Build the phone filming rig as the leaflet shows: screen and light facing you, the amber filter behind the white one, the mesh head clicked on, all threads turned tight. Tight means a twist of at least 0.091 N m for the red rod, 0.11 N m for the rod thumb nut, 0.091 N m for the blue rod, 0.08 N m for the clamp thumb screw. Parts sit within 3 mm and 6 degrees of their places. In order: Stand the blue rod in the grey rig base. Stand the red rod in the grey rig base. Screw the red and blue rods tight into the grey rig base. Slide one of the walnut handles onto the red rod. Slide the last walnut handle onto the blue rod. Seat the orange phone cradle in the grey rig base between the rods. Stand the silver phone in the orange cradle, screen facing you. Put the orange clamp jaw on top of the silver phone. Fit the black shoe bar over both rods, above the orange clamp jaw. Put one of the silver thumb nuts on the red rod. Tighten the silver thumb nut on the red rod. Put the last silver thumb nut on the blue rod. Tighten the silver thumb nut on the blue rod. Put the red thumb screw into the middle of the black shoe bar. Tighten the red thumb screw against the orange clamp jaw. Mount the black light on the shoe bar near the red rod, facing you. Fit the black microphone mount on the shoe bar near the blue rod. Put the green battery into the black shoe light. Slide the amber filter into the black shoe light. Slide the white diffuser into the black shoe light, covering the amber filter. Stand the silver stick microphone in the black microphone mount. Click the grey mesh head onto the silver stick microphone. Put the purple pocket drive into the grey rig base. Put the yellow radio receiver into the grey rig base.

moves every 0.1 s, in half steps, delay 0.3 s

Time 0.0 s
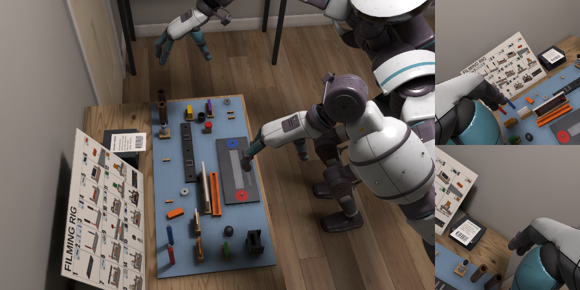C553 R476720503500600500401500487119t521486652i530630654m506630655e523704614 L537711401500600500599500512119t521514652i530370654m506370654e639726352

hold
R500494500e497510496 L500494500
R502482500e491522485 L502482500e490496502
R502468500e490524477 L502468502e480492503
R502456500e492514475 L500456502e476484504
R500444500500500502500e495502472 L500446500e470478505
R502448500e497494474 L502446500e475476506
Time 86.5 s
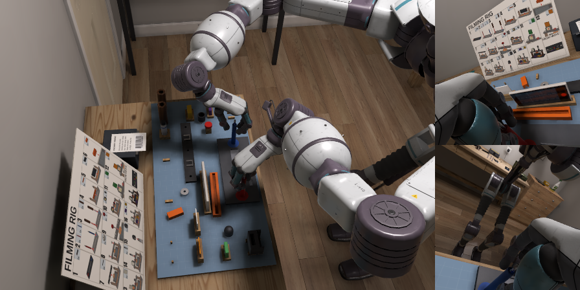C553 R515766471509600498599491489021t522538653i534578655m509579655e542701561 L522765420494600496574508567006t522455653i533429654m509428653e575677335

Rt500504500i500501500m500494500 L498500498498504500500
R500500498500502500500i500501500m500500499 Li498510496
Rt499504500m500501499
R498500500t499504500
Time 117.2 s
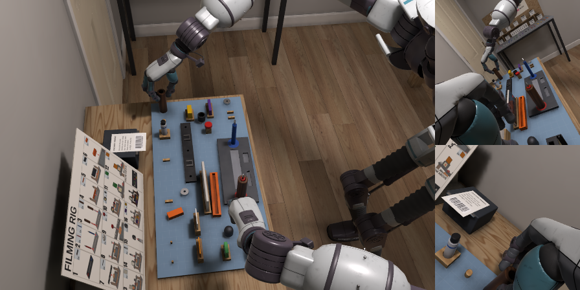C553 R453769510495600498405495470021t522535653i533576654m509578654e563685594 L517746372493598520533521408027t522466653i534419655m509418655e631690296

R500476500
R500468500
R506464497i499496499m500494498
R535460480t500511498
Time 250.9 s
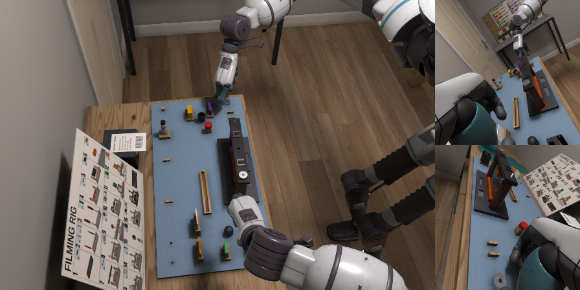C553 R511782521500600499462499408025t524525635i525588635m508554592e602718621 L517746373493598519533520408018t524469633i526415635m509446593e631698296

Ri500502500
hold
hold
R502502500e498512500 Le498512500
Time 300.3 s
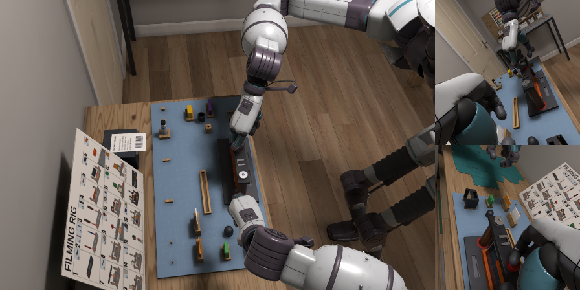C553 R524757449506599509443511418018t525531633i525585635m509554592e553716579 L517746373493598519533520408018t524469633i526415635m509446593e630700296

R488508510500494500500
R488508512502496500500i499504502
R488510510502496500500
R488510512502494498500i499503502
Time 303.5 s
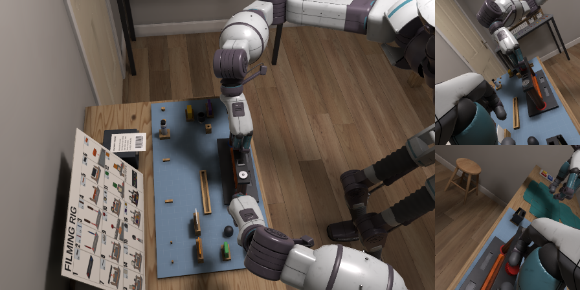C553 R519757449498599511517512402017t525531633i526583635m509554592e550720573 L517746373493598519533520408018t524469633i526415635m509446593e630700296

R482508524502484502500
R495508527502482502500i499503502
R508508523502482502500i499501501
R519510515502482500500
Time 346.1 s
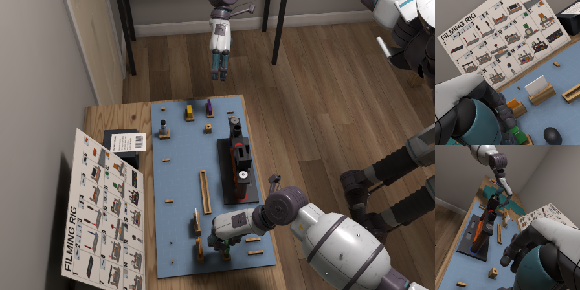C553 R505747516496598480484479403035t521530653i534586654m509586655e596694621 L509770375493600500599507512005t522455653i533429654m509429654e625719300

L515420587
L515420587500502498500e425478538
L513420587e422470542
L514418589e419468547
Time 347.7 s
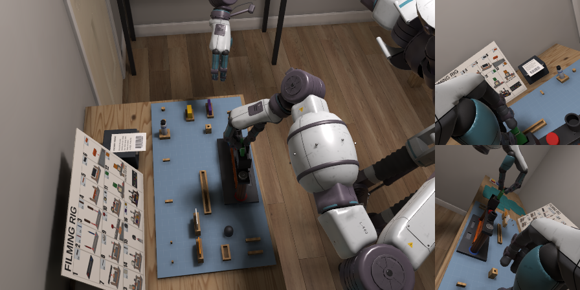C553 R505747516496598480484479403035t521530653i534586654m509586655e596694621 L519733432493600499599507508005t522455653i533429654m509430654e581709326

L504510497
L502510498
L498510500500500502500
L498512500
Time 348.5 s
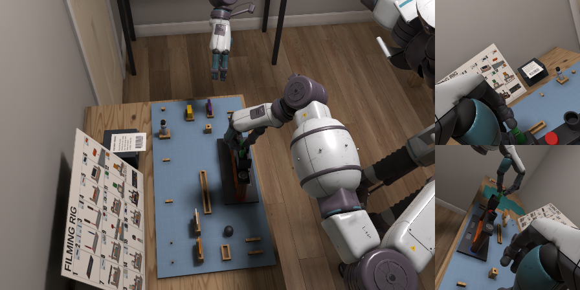C553 R505747516496598480484479403035t521530653i534586654m509586655e596695621 L519736432489599500599511507004t522455653i533429654m509430654e584712324

L500512500
L500510500
L500510500
L500510500
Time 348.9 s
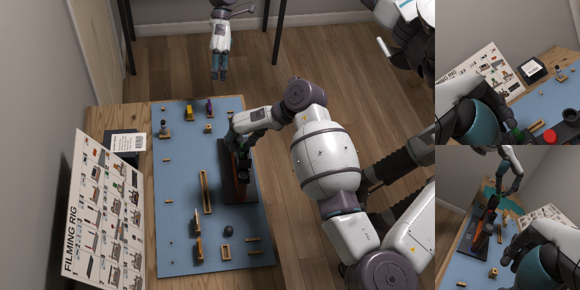C553 R505747516496598480484479403035t521530653i534586654m509586655e596695621 L519738432489599500599511506004t522455653i533429654m509430654e584713324

L500510500
L500508500
L500506500
L500500500
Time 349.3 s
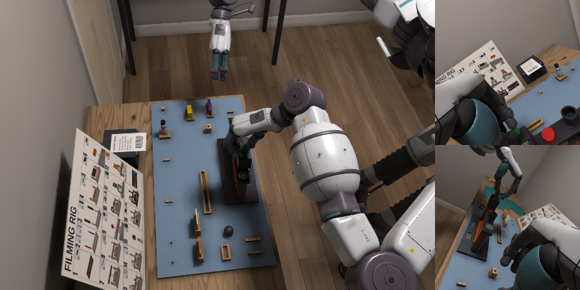C553 R505747516496598480484479403035t521530653i534586654m509586655e596695621 L519740432489599500599511507004t522455653i533429654m509430654e584715324

hold
hold
hold
hold
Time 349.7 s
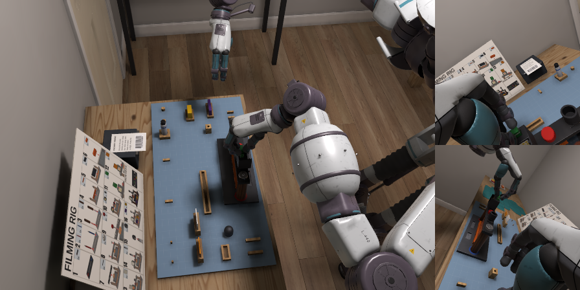C553 R505747516496598480484479403035t521530653i534586654m509586655e596695621 L519741432489599501599511507004t522455653i533429654m509430654e585715324

hold
Lt500491497i500504498m499505498
Lt500496499i500502499m500502499
Lt500501500i500499500m501500500
Lm500499500
Lt500501500i500499500
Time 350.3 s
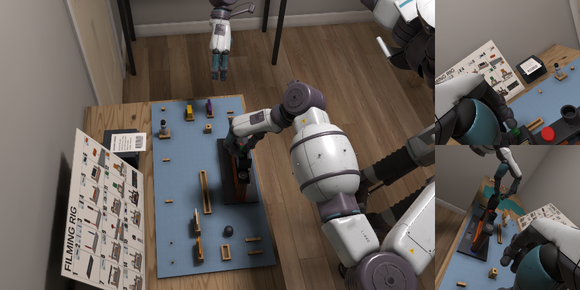C553 R505747516496598480484479403035t521530653i534586654m509586655e596695621 L519741432489599500599511507004t522455653i533429654m509430654e585715324

Li500499500m500499500
Lt500502500i500498500m500498500
Lt500505500i500495500m500495500
Li500496500
Lt500503500
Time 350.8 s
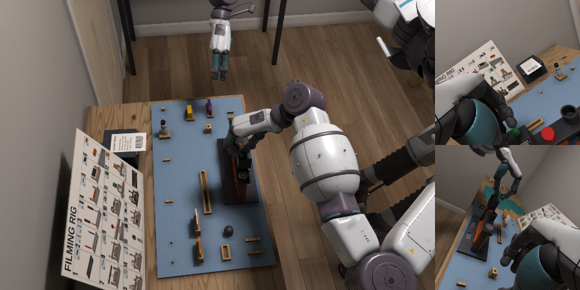C553 R505747516496598480484479403035t521530653i534586654m509586655e596695621 L519741432489599500599511507008t522457653i533428654m509428654e584715324

hold
Lm500499500
hold
L500498500
Lt500501500i500499500m500499500
L497478492
L491452481i500499500
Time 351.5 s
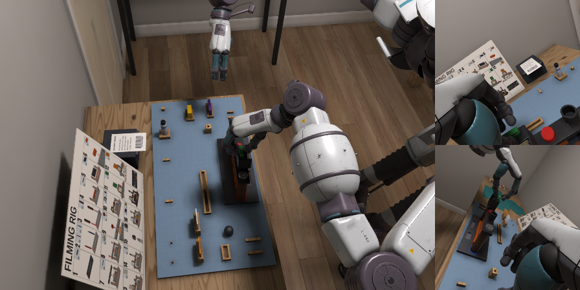C553 R505747516496598480484479403035t521530653i534586654m509586655e596695621 L519741432489599500599511507017t521461653i533423654m509423654e585715324

L478460453
L462496421500498498500e547492457
L452534401500496498500e564508448
L450554399e567518452
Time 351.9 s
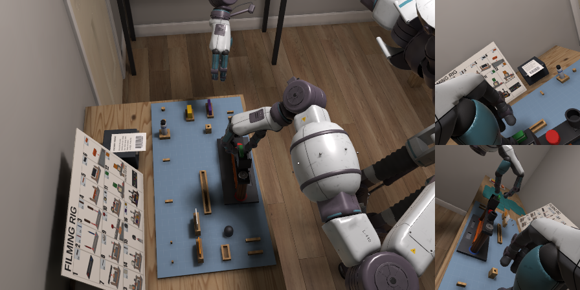C553 R505747516496598479484479403035t521530653i534586654m509586655e596695621 L518736430489599500599511507019t521462653i533423654m509422654e585713323

L452564403500498500500e564522458
L453566405e560524463
L453564407500496502500e552516471
L453566405
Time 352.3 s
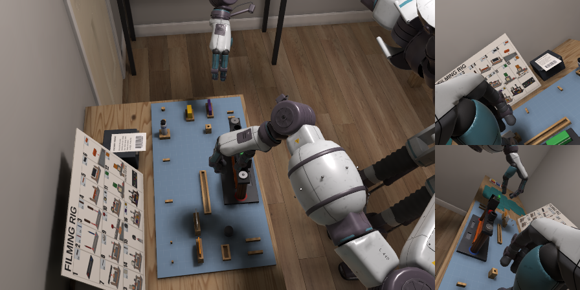C553 R505747516496598479484479403035t521530653i534586654m509586655e596694621 L509740412490599500599510508019t521462653i533422654m509422654e596713314

L453566405
L453566407500498500500
L459556420
L468544437498498502500
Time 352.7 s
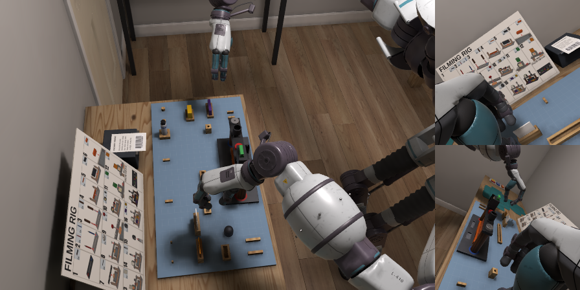C553 R505747517496598479484479403035t521530653i534586654m509586655e596695621 L499753392490600500599510510019t521462653i533422654m509422654e607717308

L483528462498498502500
L494512487
hold
hold
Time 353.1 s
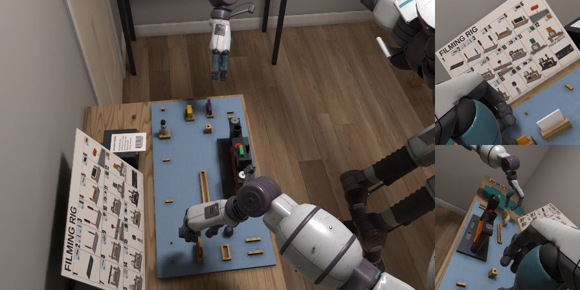C553 R505747516496598480484479403035t521530653i534586654m509586655e596695621 L490765375491600499599509511019t521462653i533422654m509422654e613721305

L500500500
Le500492498
hold
hold
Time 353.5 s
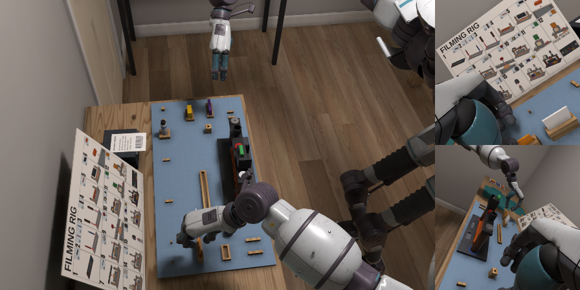C553 R505747516496598480484479403035t521530653i534586654m509586655e596695621 L489767373490600499599510512019t521462653i533422654m509422654e613721305

L500518502t500498500i500502500m500502500
L500538502t500496500i500501500m500501500
L500550500t500499500
L500544500t500498500i500501500m500501500
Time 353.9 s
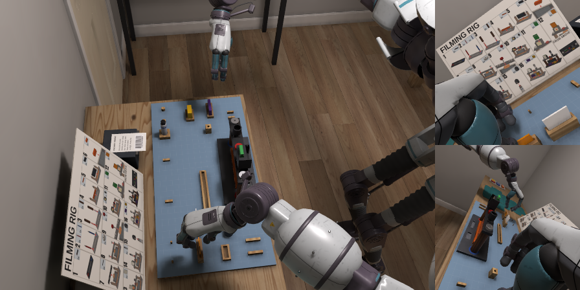C553 R505747516496598480484479403035t521530653i534586654m509586655e596695621 L489767373490600499599510512019t521462653i533422654m509422654e613720305

L500526500t500501500
hold
hold
Lt500499500i500501500m500501500
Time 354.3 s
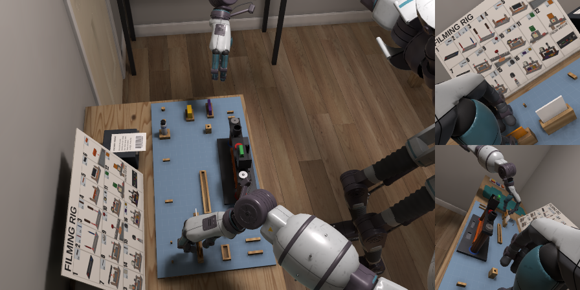C553 R505747516496598480484479403035t521530653i534586654m509586655e596695621 L489775373490600499599510512016t521460653i533423654m509423654e613724306

Lt500496500i500504500m500505500
hold
Lt500496500i500504500m500505500
Lt500496500i500504500m500505500
Lt500496500i500504500m500505500
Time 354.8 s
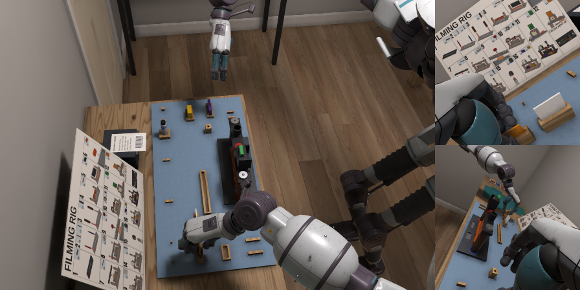C553 R505747516496598480484479403035t521530653i534586654m509586655e596695621 L489776373490599499599510512013t521459653i533425654m509426654e614724306

Lt500496500i500505500m500505500
Lt500496500i500505500m500501500
Lt500498499i500501499m500502499
Lt501492497i499503498m499504497
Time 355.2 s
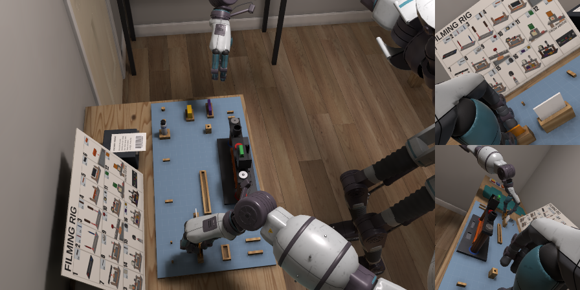C553 R505747516496598480484479403035t521530653i534586654m509586655e596695621 L489776373490599499599510512002t522454653i533431655m509432655e614724306

Lt501486495i498505497m499508496
Lt501485494i498507497m499508496
Lt501486495
Li499506498
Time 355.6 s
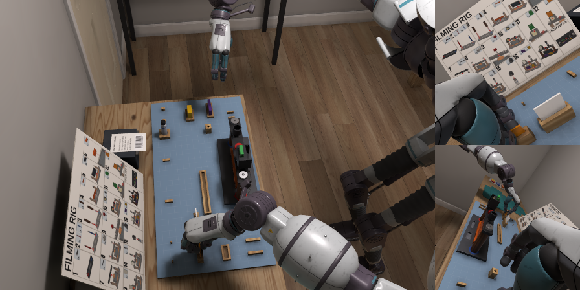C553 R505747516496598480484479403035t521530653i534586654m509586655e596695621 L489776373490599499599510512000t522452653i534433654m509433655e614724306

hold
hold
L500490500
L500478500
L500466500
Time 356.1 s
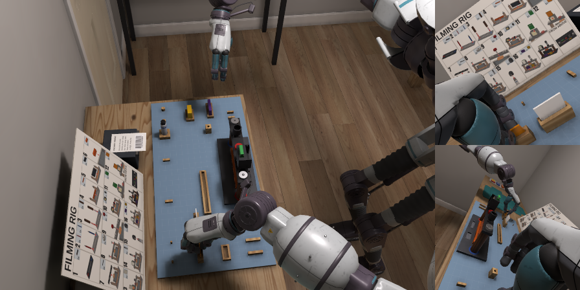C553 R505747516496598480484479403035t521530653i534586654m509586655e596695621 L489776373490599499599510512000t521451652i533433654m509433654e614724306

L500462502
L500462500e499480496
L503464504
L515458528
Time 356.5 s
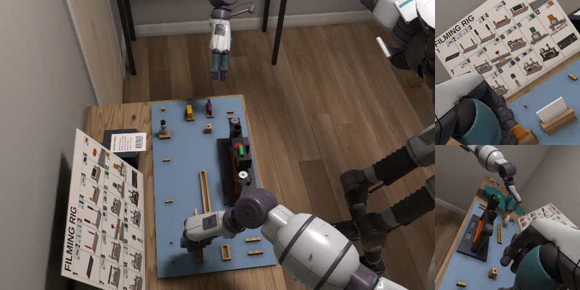C553 R505747516496598480484479403035t521530653i534586654m509586655e596695621 L489772373490599499599510512000t521451652i533433654m509433654e614723305

L530450556
L541436574
L545434581e473478509
L545432583500502500500
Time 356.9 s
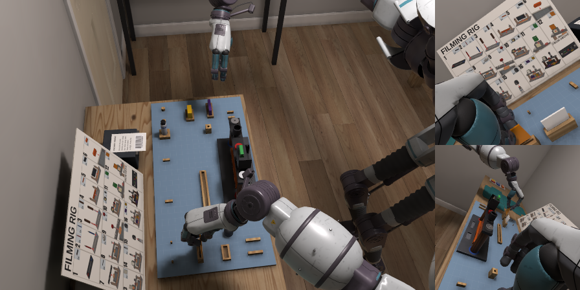C553 R505747516496598480484479403035t521530653i534586654m509586655e596694621 L491764375490599499599510512000t521451652i533433654m509434654e613720305

L545432581
L545432581
L545432581500502498500
L545432581e447470532
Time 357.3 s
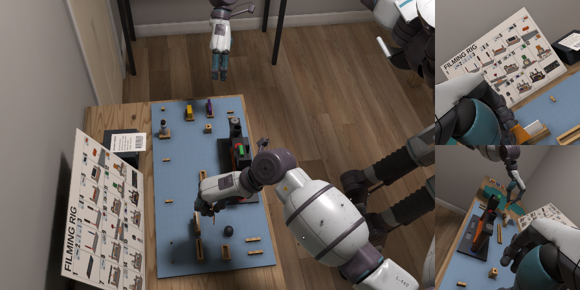C553 R505747517496598479484479403035t521530653i534586654m509586655e596694621 L500751392489599499599511511000t521451652i533433654m509434654e608716307

L545432583e441466537
L545432583e437466544
L545438583500502498500e437468546
L545464579
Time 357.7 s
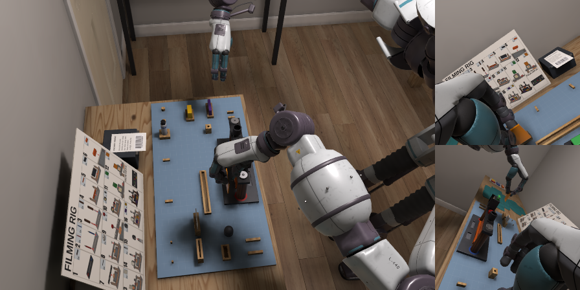C553 R505747516496598480484479403035t521530653i534586654m509586655e596694621 L509736408489599499599511510000t521451652i533433654m509434654e598712313

L541498574
L527530550
L512544524500502498500
L503534508
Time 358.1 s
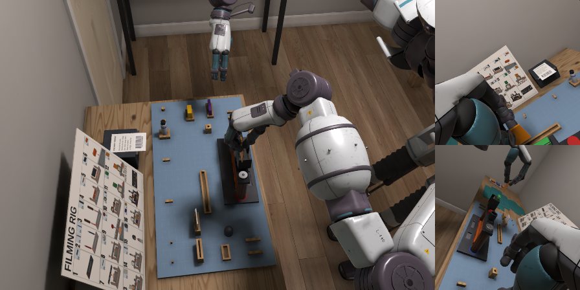C553 R505747516496598480484479403035t521530653i534586654m509586655e596694621 L519724425489599499599511509000t521451652i533433654m509434654e586706322

hold
hold
L502500500
hold
